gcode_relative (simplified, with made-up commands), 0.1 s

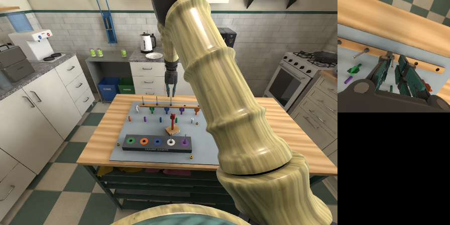R 863 -354 115, -1 0 -100, -43 -91 0, 19. Base. Head -23 41. Camera 128 -32 636, 70 -29 -66, -38 -92 0

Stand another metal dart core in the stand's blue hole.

G91 G1 X-0.2 Y0.0 Z-6.0
